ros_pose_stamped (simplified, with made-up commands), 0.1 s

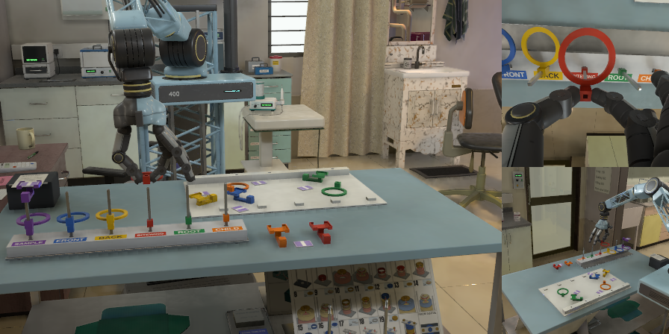R 852 -225 170, 0 4 -100, 12 99 4, 10, tips 0 -18 175, 30 95 176, 0 15 177, -30 96 176. Base. Camera 2092 -330 524, -93 26 -27, 27 96 -1
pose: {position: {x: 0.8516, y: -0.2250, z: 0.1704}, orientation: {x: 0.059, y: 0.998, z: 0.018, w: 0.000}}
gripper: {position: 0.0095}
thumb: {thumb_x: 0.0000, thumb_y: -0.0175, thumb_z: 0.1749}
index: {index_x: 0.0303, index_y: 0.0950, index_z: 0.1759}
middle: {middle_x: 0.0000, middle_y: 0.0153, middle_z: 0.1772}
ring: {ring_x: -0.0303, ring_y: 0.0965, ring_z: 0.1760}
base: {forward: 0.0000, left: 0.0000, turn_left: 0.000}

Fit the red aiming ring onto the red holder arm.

pose: {position: {x: 0.8519, y: -0.2240, z: 0.1682}, orientation: {x: 0.054, y: 0.998, z: 0.018, w: 0.000}}
gripper: {position: 0.0000}
thumb: {thumb_x: 0.0000, thumb_y: 0.0005, thumb_z: 0.1669}
index: {index_x: 0.0303, index_y: 0.0946, index_z: 0.1761}
middle: {middle_x: 0.0000, middle_y: -0.0135, middle_z: 0.1624}
ring: {ring_x: -0.0303, ring_y: 0.0963, ring_z: 0.1761}
